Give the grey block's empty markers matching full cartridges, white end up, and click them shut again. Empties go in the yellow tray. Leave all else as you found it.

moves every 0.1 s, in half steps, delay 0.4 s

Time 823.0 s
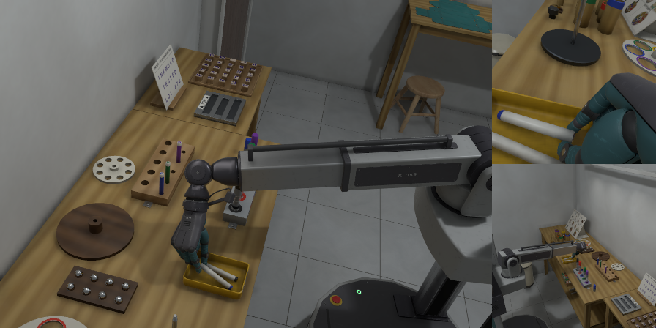C539 R504746452533593483454500411000t515538622i516564622m507532572r492529564l482531556e522697489

Ri500499500m500500508l500501506
Ri500498500m500501507
R499494501m500501506r500501503l500501502
R499472501r500501503l500501502
R497448506t500498500i500501500m499502503r500501503l500501502
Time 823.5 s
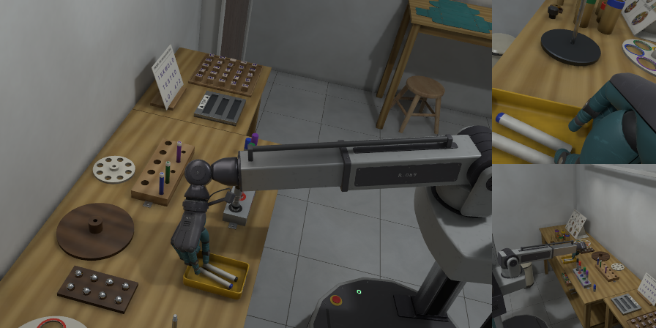C539 R504746452533593483454500411007t515529622i515568623m507534579r492530573l482531565e522697489

R490434527503506503500t500494500i500505500l500501504
R475430552507510507500i500505500l500500504
R464448574510516510500
R455470591511520511500
R452480597510520513500
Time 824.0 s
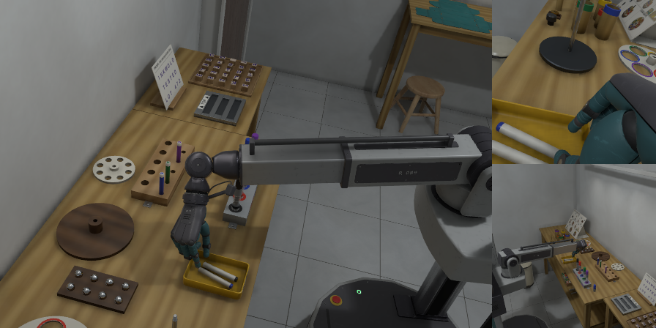C539 R503736454532593483453500412011t515526622i515569623m506536586r491531577l482532568e522688491

R449482600510520513500
R451482598513522513500
R452482600513522513500
R452482597513522513500
R451482598513522513500
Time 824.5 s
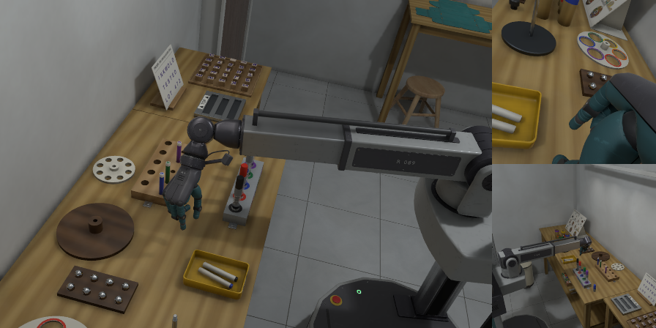C539 R491727478519597487438502421017t515523622i515572623m506536587r491531578l482532570e520678507

R453482596513520513500
R455484588511520514500
R464488572508516511500
R475492549507510507500
R487496527504506504500
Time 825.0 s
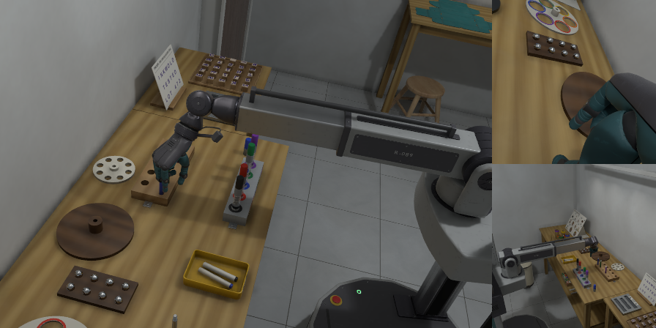C539 R478722504506600495424502435017t515523622i515572623m506536587r491531578l482532570e518672523

R494498508
hold
hold
hold
hold
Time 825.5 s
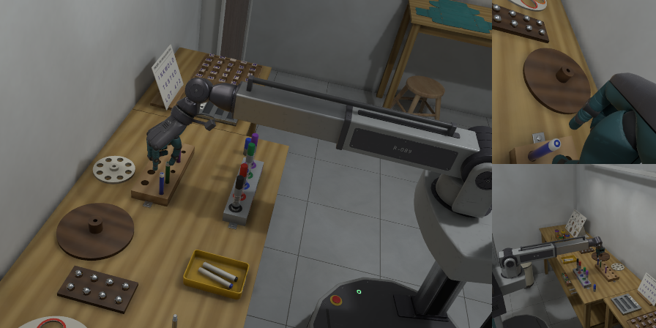C539 R471720516500600499418500443017t515523622i515572623m506536587r491531578l482532570e516670530

hold
R500502497
hold
R500500500
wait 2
R500516500t500503500i500497500
R500532500i500493500
R500538500t500507499i501489499m500498496r500499496l501500497
R499532501t500502500i500499500m500500501r500501500l500500501
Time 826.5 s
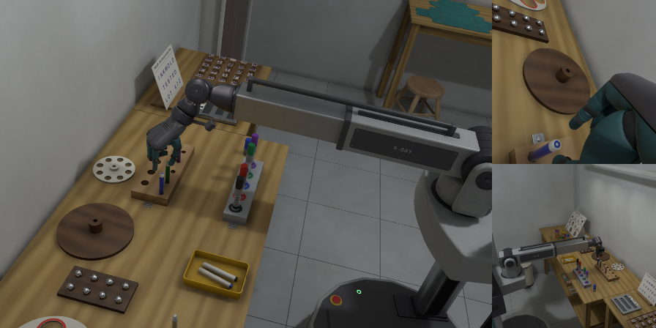C539 R471720515500600499418500443017t515523622i515572623m506536587r491531578l482532570e517670530

R499520501i500503500m500500501r500500501
Rm500501502
R501500501i500502500
hold
Rr500500499
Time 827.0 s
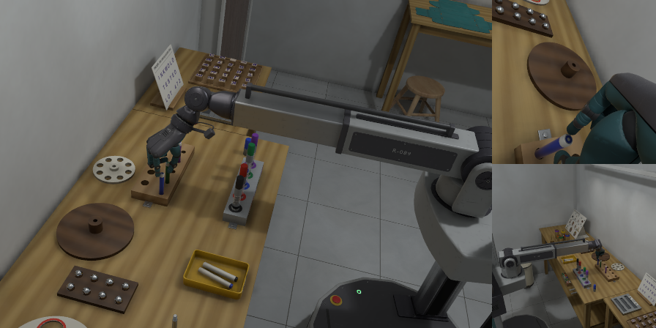C539 R471728515500600499418500443008t515527621i515565623m506536586r492531577l482532569e516677530

hold
hold
hold
Rt500502500
Rt500504500i500498500
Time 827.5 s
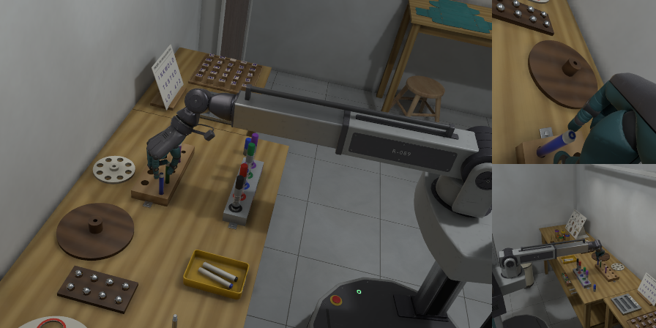C539 R472728515500600499418500443010t515527622i515568623m506536587r491531578l481532571e517677530

Rt500504500
Rt500504500i500497500
Rt500504500i500496499
Rt500499500i500499500l501501500
Rt500503499i500496499m500500499r500500498l501500499
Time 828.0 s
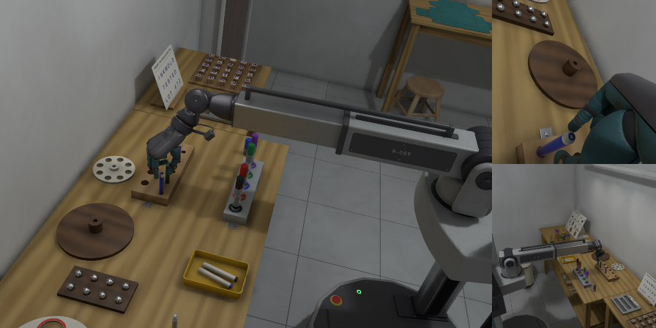C539 R471728515500600499418500443009t515528622i515568623m506536587r491531578l481532571e517677530

Rt500501500i500502500m501500500r500500499l501500500
Ri500499500m501500500
Ri500502501m500500501
Rm499500500
Ri500498500
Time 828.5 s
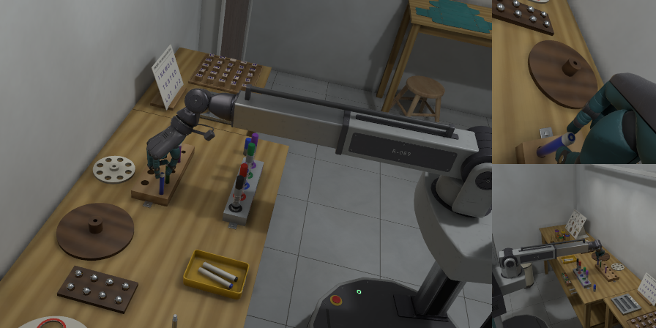C539 R472728515500600499418500443002t515533621i516562622m506536586r492531578l482532570e517677530

Rt500504499i500497499m500500499
Rt499500500i500499500m501500500
Rt499503501i500499500
Ri500501500
Rt500504500i500499500m499500500
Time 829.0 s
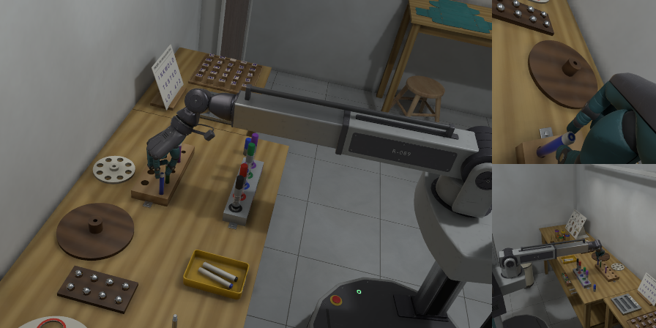C539 R472728515500600499418500443002t515533622i516564622m506536587r492531578l482532570e517677530

Rt500506499i500497499
Rt501502499i500502500
Rt501506497i500497499m500499498r500500499l500500499
Rt501511495i501490498m501498496r500499496l501499497
Rt501512495i502487497m501498496l502499496
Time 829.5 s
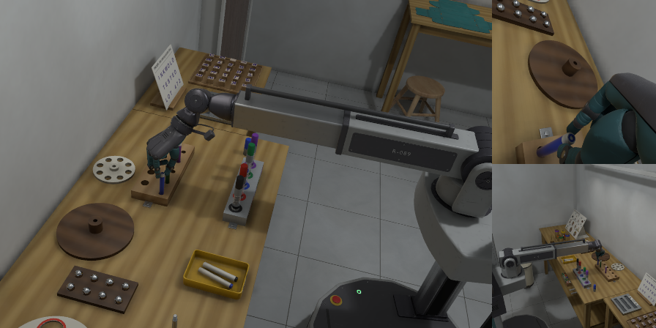C539 R472728515500600499418500443000t515537622i516563622m506536587r492531578l482532570e517677530

Rm500498496r500499496l502500496
Rm500498496r500499496l502500496
Rt501511496m500498496r500499496l501499496
Rm500499496r500499496l501499496
Rm500499496r500499496l501500496
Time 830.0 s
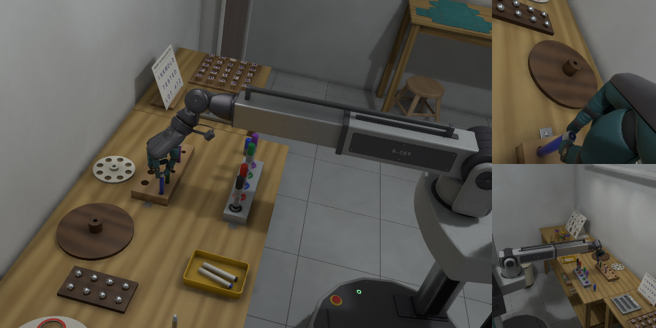C539 R471728515500600499418500443000t515539621i516562622m507535584r492530575l483531567e517677530

R500490500m500499496r500499496
R500466500m500499496r500499496l500500498
R499448501m500499496r500499496l500500498
R499444501m501499496r500500496
R500456500m501499496l500501499
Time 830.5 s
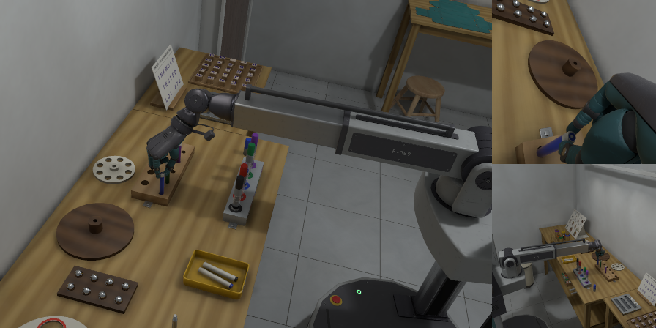C539 R472728515500600499418500443000t515539621i516562622m506533579r492529569l484530560e517677530

R500478500
Rm500500497r500501498
hold
hold
R521492507
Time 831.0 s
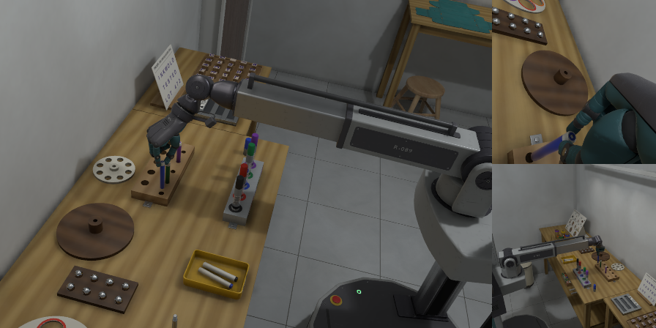C539 R472717515500600500418500443000t515539621i516562622m507532573r492528565l483530557e517667530

R548482515
R575472522
R590468527
R597464528
R597464528
R599464530t500510496m500500499
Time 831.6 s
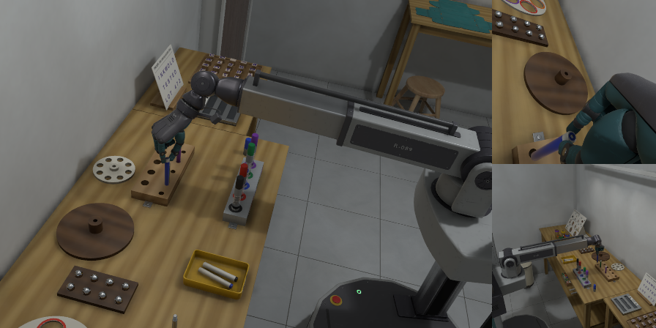C539 R478714517500600499418499443000t515539621i516562622m507532571r492529564l483531557e526664532

R599464530
R599464530
R597466528
R593482527
R584500527
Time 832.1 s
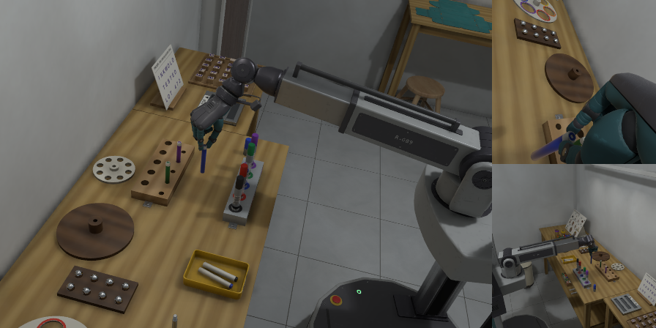C539 R505704525499600499418499443000t515539621i516562622m507532570r492529564l483531557e552656537

R556522518
R523534509
R503526503
R499510501501500499500
hold
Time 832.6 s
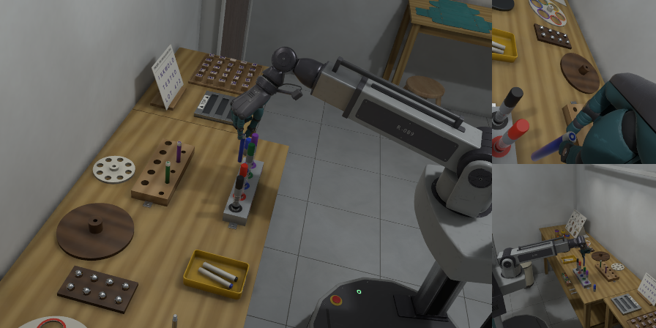C539 R529700532499600499418499443000t515539621i516562622m507532570r492529564l483531557e573655542

hold
R499508496
R500514494
R499518496
R499516499
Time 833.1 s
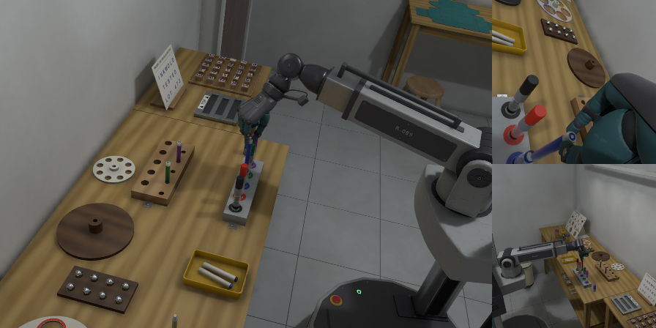C539 R531704533500600500418500443000t515539621i516562622m507532570r492529564l483531557e574657542

hold
R499502501
hold
hold
Rt502518493i503480494m500500501r499500499l501500501
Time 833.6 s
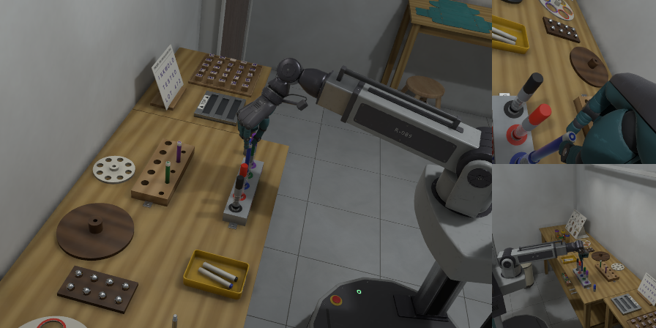C539 R531707532500600500418500443000t515539621i516562622m507532570r492529564l483531557e574660541

Rt504527486i506470488
hold
Rt504529485i506468486
R499504501m500500499
R499506501l501500500
R499512501
R497520500
R497526500
R500526500
R500520500
hold
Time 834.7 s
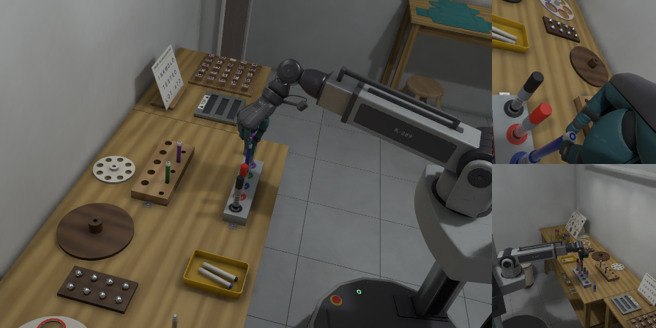C539 R531708532500600500418500443000t514540621i516561622m507532570r492529564l483531557e574660541

hold
hold
R499528501
R500550503
R500562503
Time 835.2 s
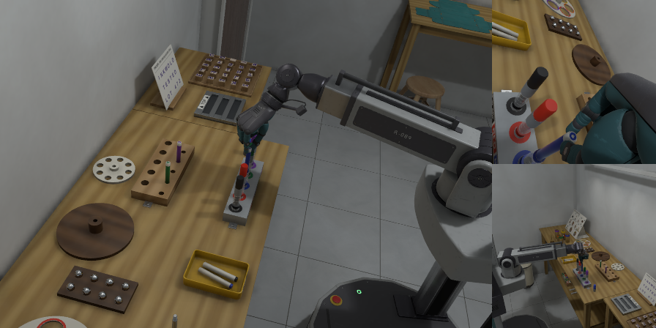C539 R531711532500600500418500443000t514540621i516561622m507532570r492529564l483531556e574663541

R500562503t506528485
R501560501
R501554501
R499548501
R499540501t505521490i504476491r500500499
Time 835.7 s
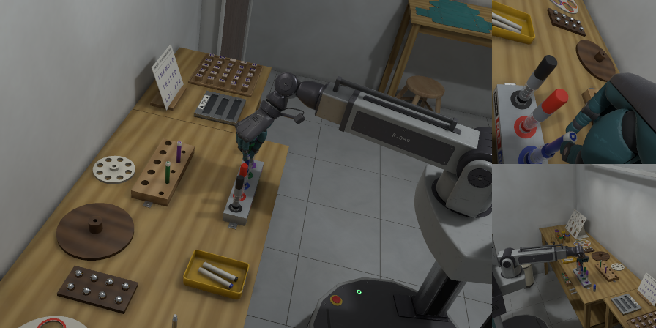C539 R531721532499600500418499443000t514540621i516561622m507532570r492529564l483531556e574671541

R500528500t501508497i501491498l500500501
Rt501500500i500501500r499500500l499500500
Rt501499500r499500500l501500500
Rr500501500l501500500
Rt501501499i500499500r501500500
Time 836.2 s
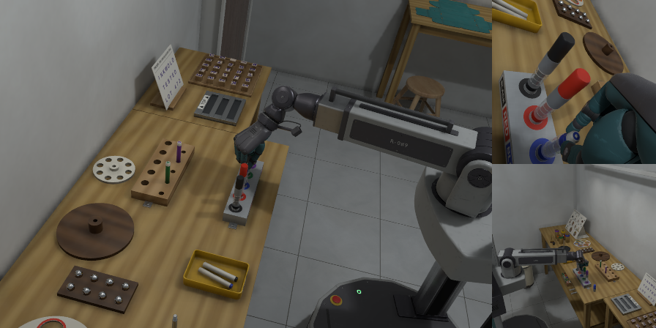C539 R531729532499600500418499443000t513540621i516562622m507532570r492529564l483531557e575678541

Rt501499499i500501500
Rt501492500i500506500m500500504r500500503l500500502
Rt501489500i499508500m499501507r499499506l500500508
Rt501492501i499507500m499500509r499501510l500500506
Ri499502500m499502510l500501508
Rt501500500i500498500m500502506r500502505
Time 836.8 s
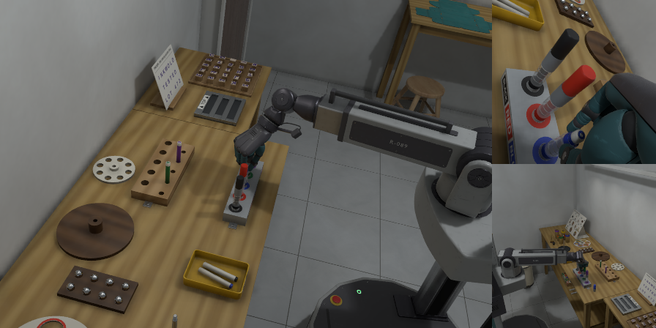C539 R531730532500600500418500443000t514535621i516565623m507532570r492529565l483531556e575679541

Rt500501500i500496500m500503506r500502504l500501506
Rt500501500m500501503
R499498501t500498500i499500500m500501503
R499486501t500498500i500501500m500501502l500501502
R499470501
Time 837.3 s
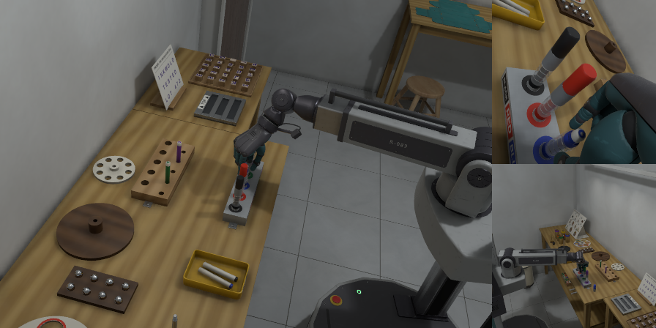C539 R531731532500600500418500443011t515526622i515571623m506534583r492530576l482531567e575679541

R500456500
R499450501
R497460500
R497472500
R499486499
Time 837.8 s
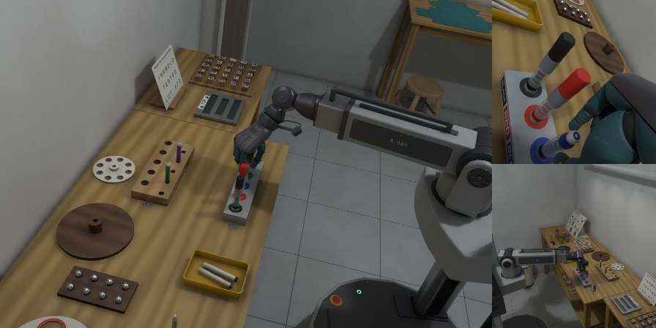C539 R531726532500600500418500443013t515525622i515570623m506536587r492532578l482532570e575674541

hold
R499500501
hold
hold
hold
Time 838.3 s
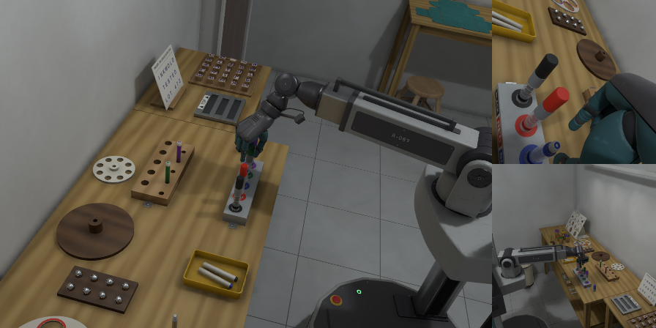C539 R531718532500600500418500443013t515525622i515570623m506536587r492532578l482532570e575669541

Rt500499500i500502500m500500501
Rt500492502i501510500m499506511
Rt500480502i502521499m498522527
Rt500471501i505527497m497551534
Rt500474498i506523496m501552523
Ri506513497m502544508
Rm502524500
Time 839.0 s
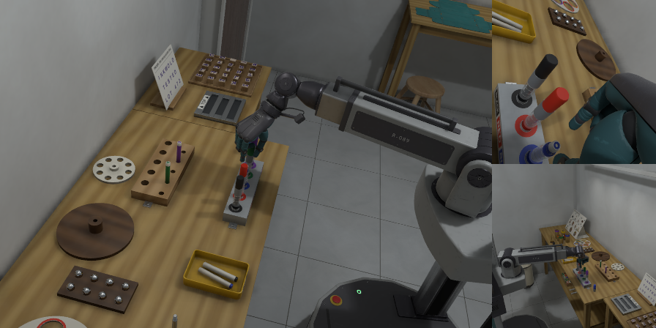C539 R531718532500600500418500443023t515520623i516576623m506540594r492532578l482532570e575669541

hold
hold
R500476506
R500454517t500502500i500499500m500498500
R501456550t500506500i500495501m500495500
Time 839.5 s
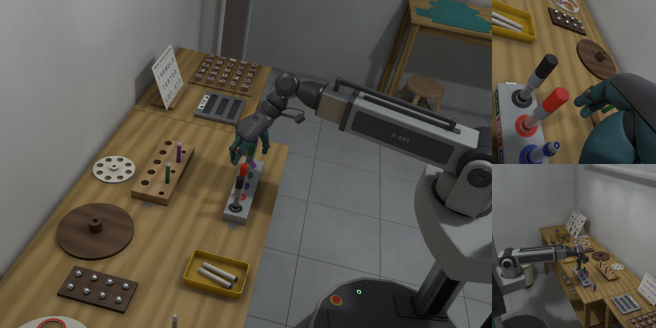C539 R531718532500600500418500443093t515491622i523603619m506603623r492532578l482532570e575669541

R503470583t500509500i500493502m500492500
R504484602t500510500i500492503m500490500
R507496608t500511500i500491502m500489500
R506504609t500511500i500490502m500489500
R506512606t500510500i500492501m500489500
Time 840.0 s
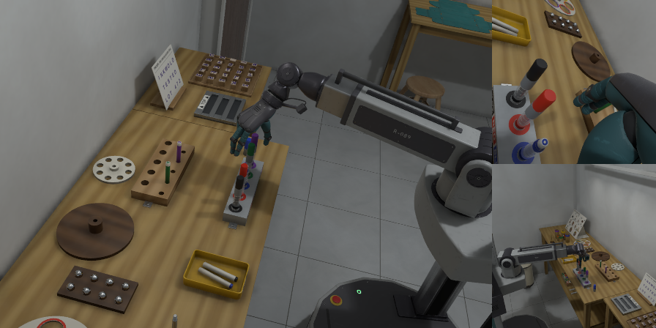C539 R532710539500600500418500443091t515495622i523600620m506601623r492532578l482532570e575662550

R504530599t500508500i500492500m500489500
R504550588t500506500i500495500m500495500
R502572565t500505500i500495500m500496500
R501584541t500499500i500498500m500499500
R500574520501500499500t501510498i500490500m500490498r500499497l500500499
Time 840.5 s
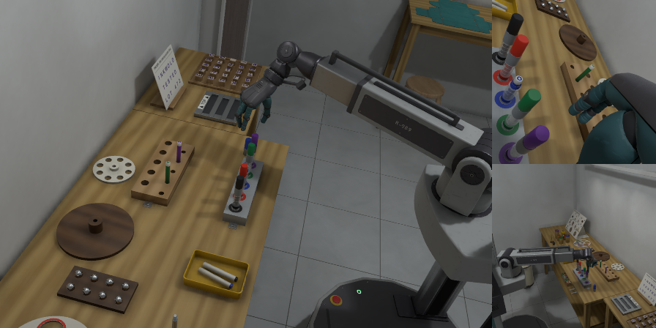C539 R534711568499600499418499443059t515511622i523586623m506584623r492532578l482532570e574663575

R498554507t500497500i500499500m500499500r500500499l500500501
R500528500t500499500i500499500l500500501
Rt500498501
Rt500501500
hold
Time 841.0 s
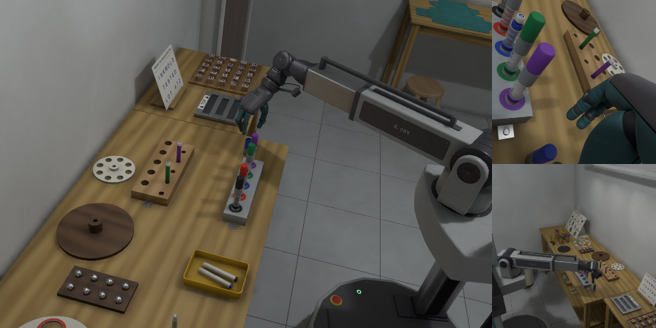C539 R534729581500600499418500443041t515519621i523576623m506575622r492531578l482532569e573679584

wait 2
R499524501
R500550503
R499564501
R499566501
R500554500
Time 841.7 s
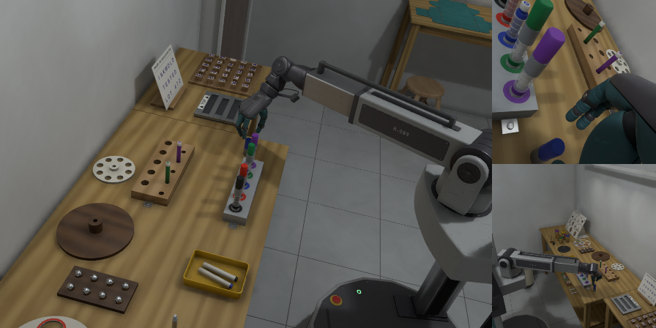C539 R534731581500600500418500443046t515517622i523578623m506578623r492532578l482532570e574680584

R500538500
R499520499
hold
hold
Rt500501500i500498500m500498500
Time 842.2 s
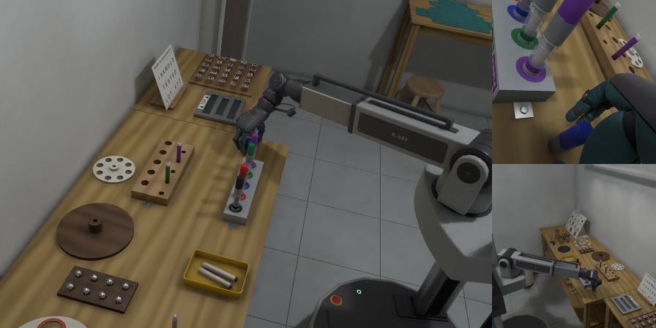C539 R534747582500600500418500443046t515517622i523578623m506578623r492532578l482532570e573694585

Rt500505500i500495500m500495500
Rt500508500i500492500m500491500
Rt500510500i500490500m500490500
Rt500510500i500489500m500489500
Rt500510500i500494500m500495500
Rt500503500i500495499m500495500
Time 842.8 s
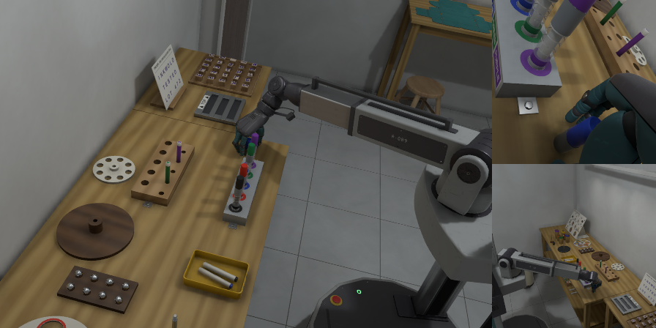C539 R534749582500600500418500443040t515520622i523574623m506575623r492532578l482532570e573695584

Rt500504500
Rt501508497i500495499m500495498r500499499l501500499
Rt502519492i499491498m500491496r500499496l501499497
R499496501t503526488i498487497m500487494l502499496
R499474501t502524489i498487496r500499496l502499496
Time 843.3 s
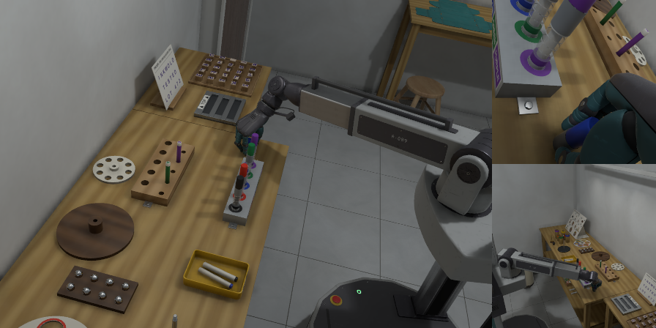C539 R534749582500600500418500443017t515531622i524563623m506563623r492532578l482532570e573695584

R499448499i497485496m499486494r500499496l502499496
R499422499r500499496l501499496
R499402499r500499496l501499496
R499394496t503523490i498488496m500488494r500499496l501500497
R497396489t503521492i499490498m500490496r500499496l500500497
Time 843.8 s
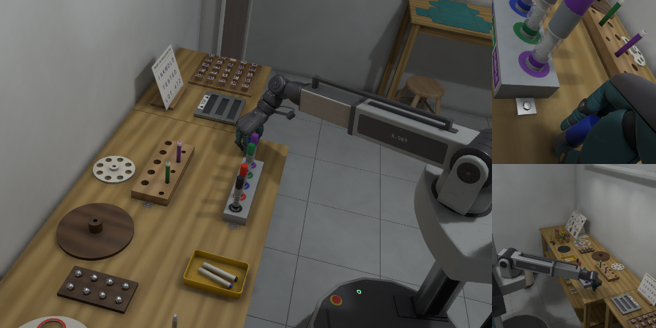C539 R534745582500600500418500443013t516534621i524562623m507562623r492530574l483531565e573690584

R496402470t503518493i499492498m500491496r500499496
R495410449t502516494i499493498m499493497r500499496l500501498
R493432424t502513496i499495499m499494498r500500496
R490456407t502511496i499496499m500495498l500501499
R489478397r500500497
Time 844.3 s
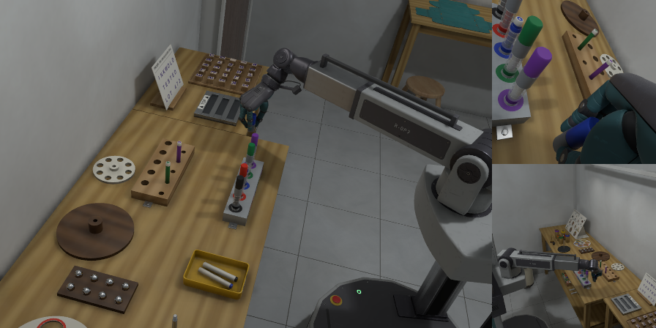C539 R534719580500600500418500443013t515532622i524560622m506561623r492529569l484530559e574667581

R490494392t502512496
R490502392t502516494i498493498m500492497r500500498
R490510395t502520492i498491498m499491496
R491534411t502521491i498489497m499490495
R494558431t503524489i498487496m499488494
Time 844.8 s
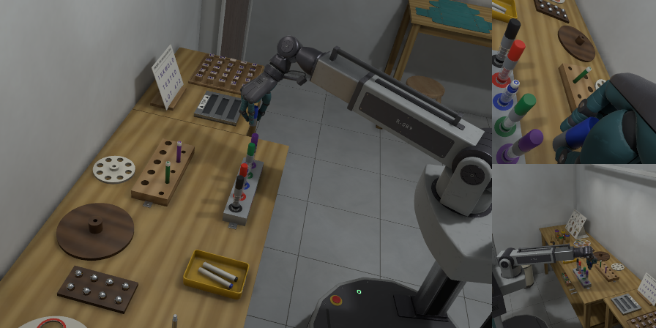C539 R533705557500600500418501443014t516532622i524561623m506561623r492528565l483531557e574658560

R495562460t503524489i498486496
R497548486t503525489m500488494
R499528499
Rt503523490i497487496m500488495l501500500
Rt502520492i497489497m500490496
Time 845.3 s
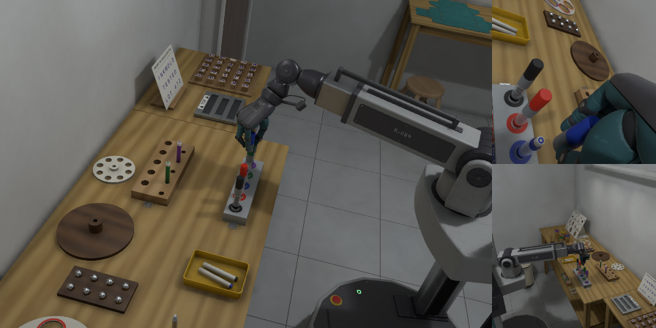C539 R531712534500600500418501443013t516533621i524561623m506561622r492528564l483531557e574664543

Rt502517494i497491498m500491497
hold
Rt502516494m499492497
R499504499499500501500t502515494i499493498m499493497
R499514499494500503500t502515495
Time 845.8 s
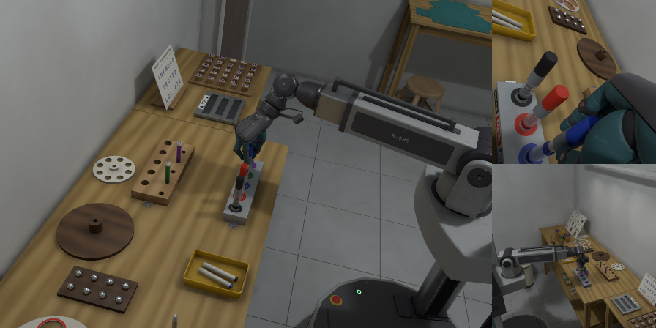C539 R531719533500600500418500443013t516533621i524561623m506562623r492528564l483531556e574669541

R499520499t502517494i499492498m500492497
R497522500t502520492i499490497m500491496
R497522500
R500522500
R500518500t503523490i497488497m499489495
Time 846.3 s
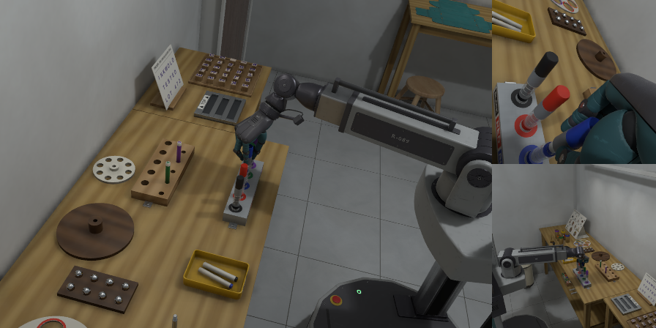C539 R531721532499600498418498443014t516532622i523561623m506561623r492528564l483531556e574672542

R500518500t503525489i497487496m499488494
R500514500t501513495i499493498m500494497
Rt500499500i501500500m501500500r500500501
Rm501501500r500500501
Rt500499500i500501500m500501500r500500499
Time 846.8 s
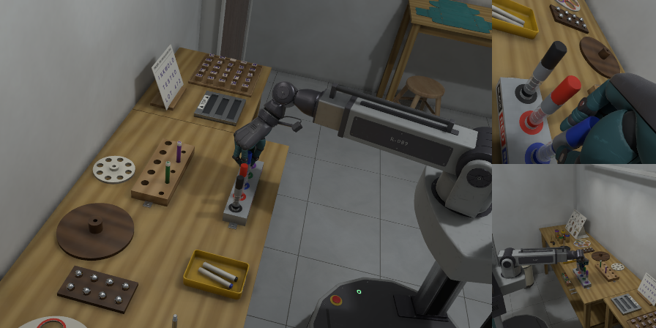C539 R531726532499600497418498443013t516533621i524561623m506561623r492528564l483531556e574676542

Rt500499500m500501500r500500499
Rt500499500i500501500m500501500
Rt500495500i500505500m500505500r500500501l500500501
Rt500493500i499509500m500510500r499501506l499500502
Rm500507500r499500506l499500508
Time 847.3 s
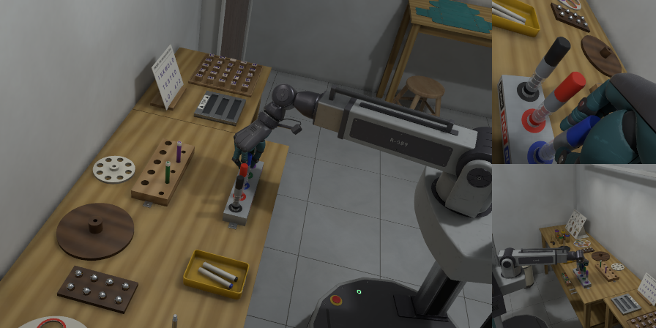C539 R531727532499600497418498443017t516531621i525563623m506563623r493528565l483531556e575677542

Ri499504500r499502509l500500510
Rr499502508l500501509
Rr500501503l500500505
R497488500r500501502l500501502
R497468500r500501501l500501502
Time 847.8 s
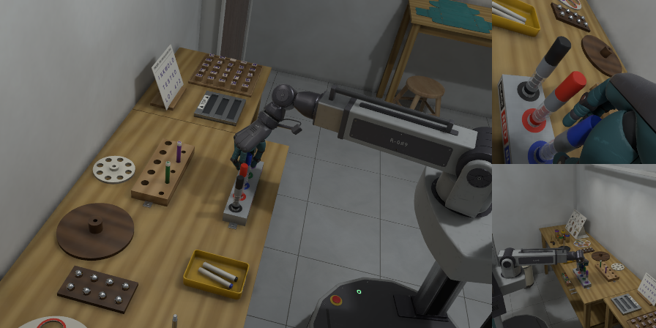C539 R531727532499600497418498443032t515524621i524571623m506572623r492529570l482531562e575677542

R499446499501500499500l500501502
R500426500504500499500r500500501l500501502
R489430494l500501502
R471460481501500499500
R468492478
